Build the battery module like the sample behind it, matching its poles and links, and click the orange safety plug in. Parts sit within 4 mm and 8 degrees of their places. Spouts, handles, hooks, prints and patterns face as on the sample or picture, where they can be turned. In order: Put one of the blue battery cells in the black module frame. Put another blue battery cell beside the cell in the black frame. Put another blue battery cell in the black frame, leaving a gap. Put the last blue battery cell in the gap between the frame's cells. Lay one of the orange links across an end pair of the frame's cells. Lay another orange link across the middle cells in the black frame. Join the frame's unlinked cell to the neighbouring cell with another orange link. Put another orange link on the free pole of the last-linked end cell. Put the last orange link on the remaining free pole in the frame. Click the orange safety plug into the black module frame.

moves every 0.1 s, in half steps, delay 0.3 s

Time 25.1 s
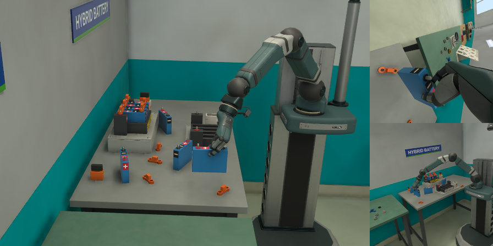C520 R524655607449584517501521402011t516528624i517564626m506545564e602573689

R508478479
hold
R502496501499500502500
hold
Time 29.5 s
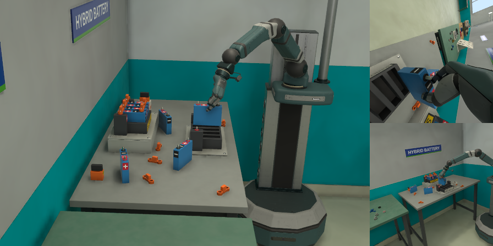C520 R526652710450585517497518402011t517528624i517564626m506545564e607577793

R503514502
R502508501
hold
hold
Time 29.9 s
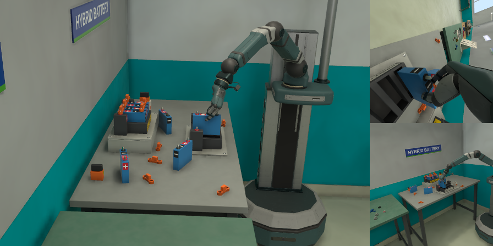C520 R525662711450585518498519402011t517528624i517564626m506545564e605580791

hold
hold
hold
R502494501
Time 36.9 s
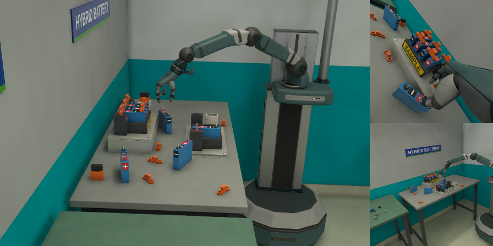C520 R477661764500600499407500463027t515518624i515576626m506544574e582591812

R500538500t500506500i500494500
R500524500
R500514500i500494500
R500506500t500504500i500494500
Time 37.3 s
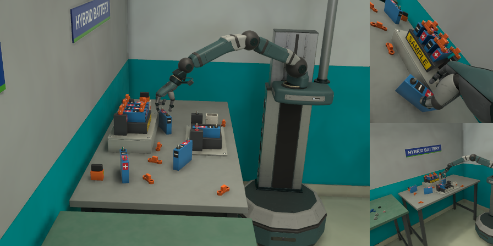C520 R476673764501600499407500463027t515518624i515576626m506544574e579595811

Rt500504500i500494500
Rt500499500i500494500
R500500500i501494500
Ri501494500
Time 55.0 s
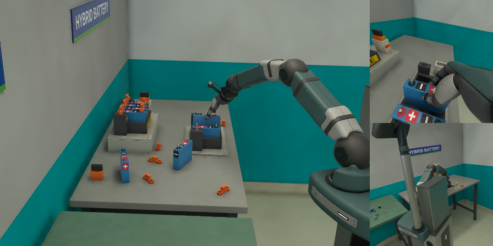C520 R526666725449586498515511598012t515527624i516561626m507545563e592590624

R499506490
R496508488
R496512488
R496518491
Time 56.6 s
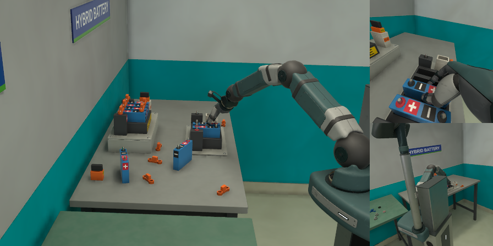C520 R527676723449586498514511598012t517526624i522561626m507545563e591592625

Ri499506499m500499505
R499502497500500500500t500497500i499505499m500500506
Ri498503500m500500506
R499502497m499500506
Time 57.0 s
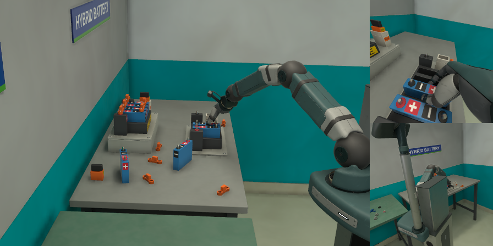C520 R526676723449586497514512598016t515525624i517565626m507545563e591592625

Rt500496501i500499500m499500502
Ri500499500m500500502
R501494498t500495501m500500502
R501484498m500500502
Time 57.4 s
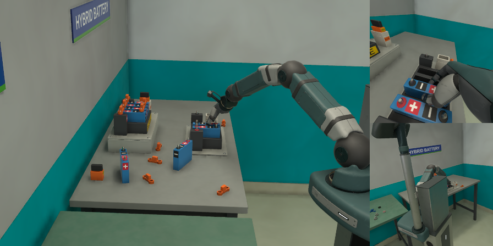C520 R526676723449586497514512598017t515526624i515570626m506544571e591592625

R499464497t501494501
R497448493502496497500t501489501i500506500m500499501
R484440476506484490500t500492500
R470442456509470485500t500498500m500499501
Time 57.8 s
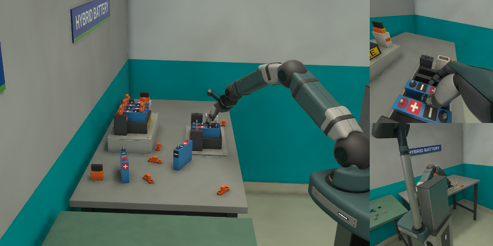C520 R526674722449586497514512598018t515524624i515569626m506544573e591591625

R459458440511462478500
R454474433512458477500i500501500
R455490431514456476500
R455494431514456476500
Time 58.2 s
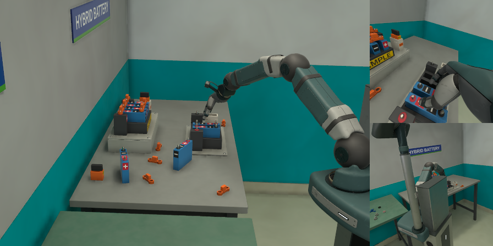C520 R523663717455589495503507600029t515515625i515575626m506543574e591585620

R457498428513456478500
R458500426515456479500
R461500425515454479500
R464498427515456479500
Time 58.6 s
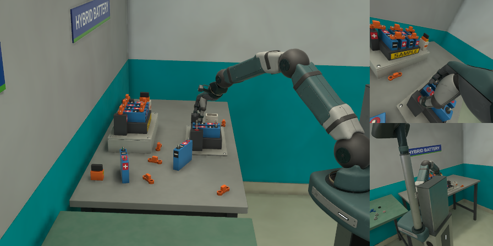C520 R513659701476597493468499595027t516517625i515575626m506543574e589579613

R465498426515456479500
R468500425517454480500
R471500424517454480500
R472500427516456481500
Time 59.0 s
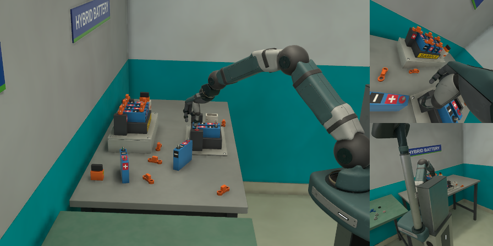C520 R506660686493600499438496578027t516517625i515575626m506543574e586575607

R479500438514464485500
R485500451511472490500
R490506473506484494500
R495510490
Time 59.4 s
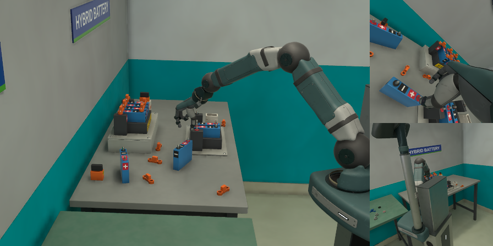C520 R501660671506599512415499553027t516517625i515575626m506543574e584572600

R498508499
hold
hold
hold
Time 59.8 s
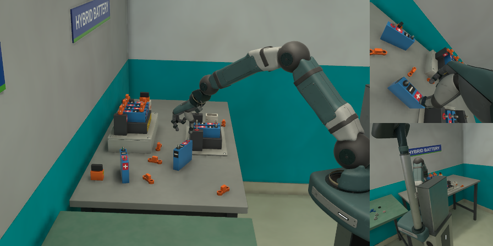C520 R499661667508598516410500545027t516517625i515575626m506543574e584571597

hold
hold
R500500500
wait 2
R499522502
R499546502
R499560502
R499560502
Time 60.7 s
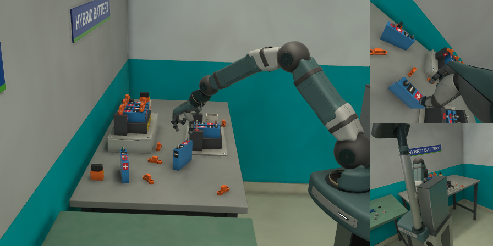C520 R499661667508598516411500545027t516517625i515575626m506543574e583571597

R500550500
R500538500t500506500i500494500
R500524500
R500514500t500506500i500494500
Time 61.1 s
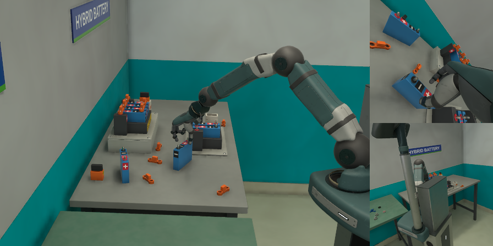C520 R499674667508598516411500545027t516517625i515575626m506543574e580575600

Rt500506500i500494500
Rt500506500i500494500
R500500500t500506500i500494500
Rt499501499i500494499
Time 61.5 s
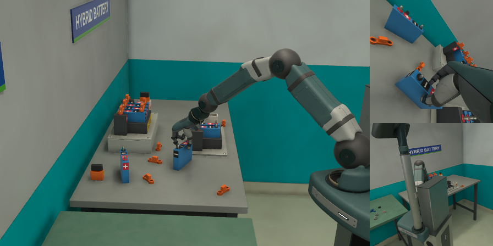C520 R499679667508598516411500545018t516523625i515570626m506543574e579577602

Rt500505499i500496499
Rt500512497i501490497m500500498
Rt501519495i502484495m500500497
Rt502521494i503482494m500500497
R500500500499502502500i503482494m500500497
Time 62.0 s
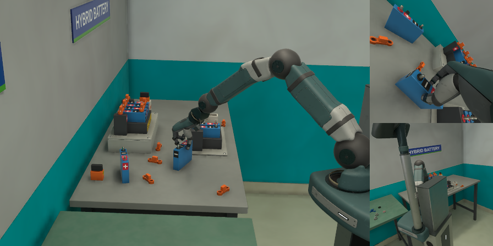C520 R499679667508598516411500545012t515527625i515564625m506543573e578577602

R500500500495508504500m500500497
R501500503490516505500m500500497
R500500504486524508500m500500497
R501502503482528510500
R502502504483530513500m500500497
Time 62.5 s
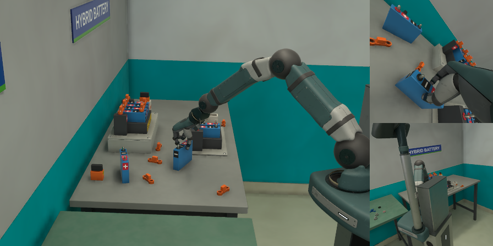C520 R499679667507599513413499549011t515528625i515563625m506543569e579577602

R504502505484532516500
R504502505484532516500t505520494m500500497
R505502503484532516500
R505502503485532517500
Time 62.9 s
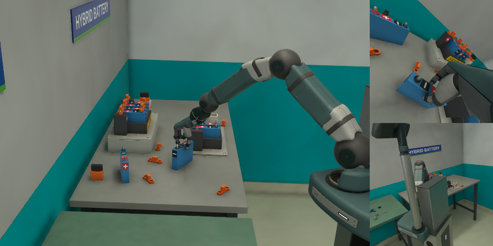C520 R499679667500600501424499566011t513528625i515563625m506544566e579578603

R507502504486532520500t508520494m500501499
R507504504486530520500
R506504501488530521500t510520494
R506504501487530522500
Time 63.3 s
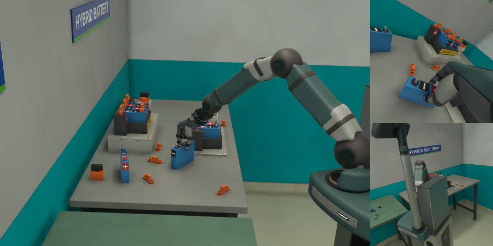C520 R499679668488599492440499580010t510528624i516563625m506544564e580577603

R506504501488530523500
R506504501490528524500
R507504500492526525500
R505504499493522524500
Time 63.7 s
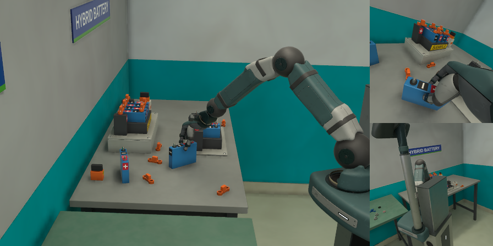C520 R500679668468594487461500592011t513528624i516564625m506544563e581576603

R503504499495516520500
hold
R500502500498504503500
hold
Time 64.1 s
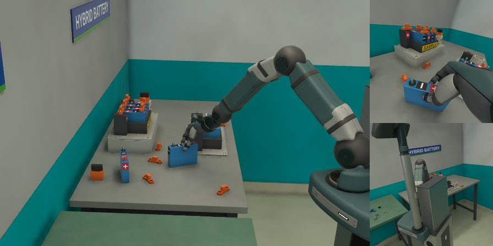C520 R500679668450586489478500598011t514528624i516564625m507544563e582575603

R500500500500500500500
Rt506524492i503479492
R502496501t507533487i505470487
R501488503t508534486i506469486
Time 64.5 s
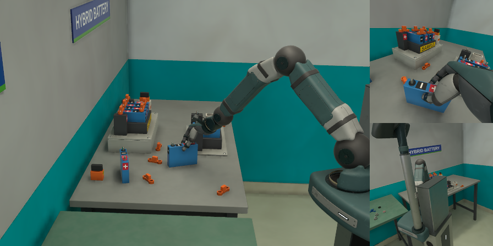C520 R500679668447584490481500598011t515528625i516564625m507544563e582575603

R495474504t507535485i506468485
R487460506500500500500
R473452514498498499500
R461446526499498497500
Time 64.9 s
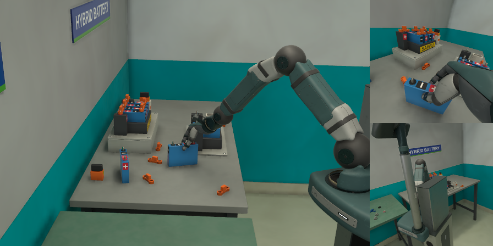C520 R500678668447584490480500598011t516529625i515563625m507544563e583575602

R446440535500496496500
R434434540500494496500
R430432542500496496500t502533486
R429432544500496496500
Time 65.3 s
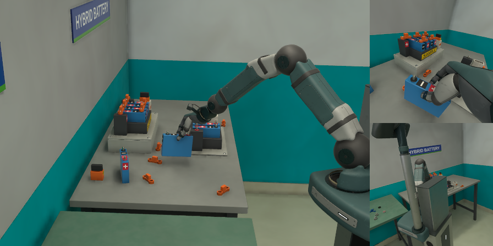C520 R495670671449585488479501598010t519529624i515564625m507544563e583574602

R429430544500496496500
R430432542499496497500
R443442533499496497500
R462458521
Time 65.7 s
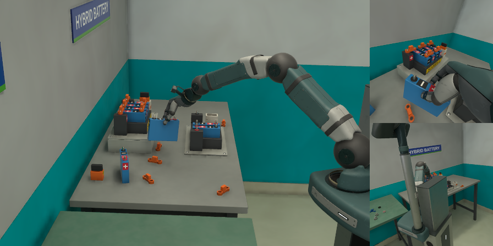C520 R479655682453587485475503597010t518529624i515564625m507544563e577581605

R480474509502498501500
R493484503
hold
hold
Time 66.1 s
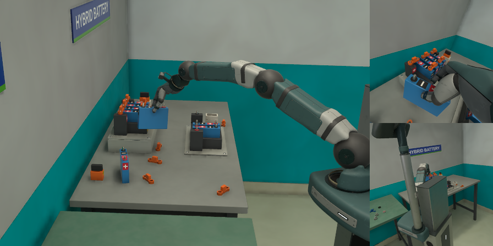C520 R468646688456588484473504596010t518529624i515564625m507544563e570597611

R512494514502502501500
R527496533502506501500t501533486
R548496557502508501500
R561498574503510499500
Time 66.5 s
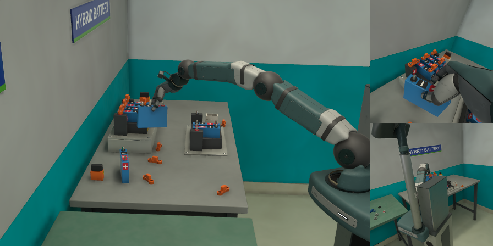C520 R468645689456588484473504596010t518529624i515564625m507544563e569598611

R568498581503510499500
R573498581504512498500
R576498579505512499500
R577498577504512500500
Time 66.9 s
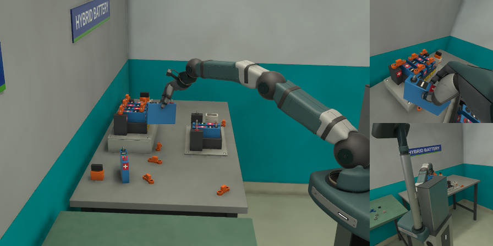C520 R477646699455589488478502598010t517529624i515564625m507544563e572599615

R579500573504512498500
R582504573504512498500
R582516570504510498500
R580528565505510499500
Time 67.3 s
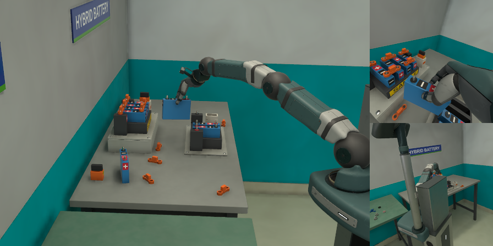C520 R492646716455589494486500599010t516529624i515564625m507544563e578601622

R579540559504510500500
R578544556503510499500
R570542547501508498500
R559534538503508499500
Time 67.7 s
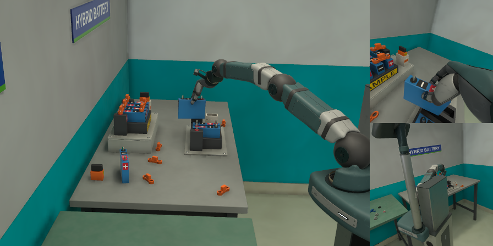C520 R511652733457590501495497600010t516529624i516564625m507544563e585604628

R541522525
R527512516i506467484
R512510507500500500500
R504506500500500500500
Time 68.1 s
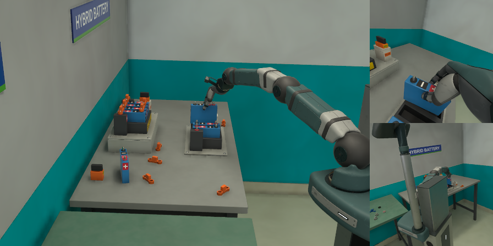C520 R525661743458590505502495600010t516529624i516564625m507544563e590607632

hold
R501496498
hold
hold
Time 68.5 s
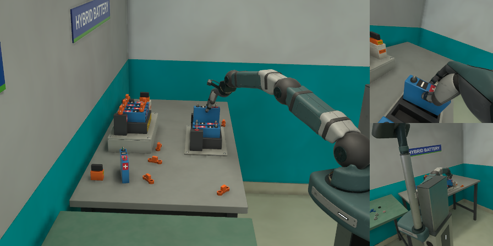C520 R527663744458591506502495600010t516529624i515564625m507544563e591609633

R501496503496502500500
R500496507491504499500
R499498509490506501500e490598520
R502498501491504499500e493614515
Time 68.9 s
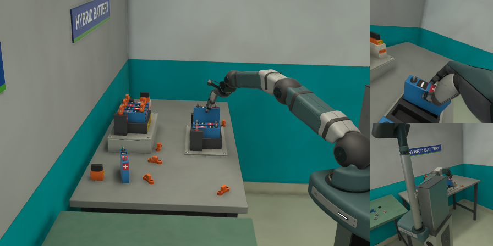C520 R527663744458591505502495600010t516529624i515564625m507544563e591609633

R503496495496502500500
hold
R501494498
hold
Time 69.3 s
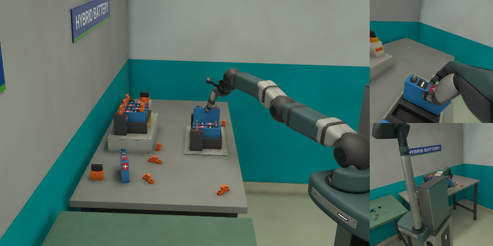C520 R527664745459591500505502600010t516529624i515564625m507544563e590627636

hold
hold
hold
hold
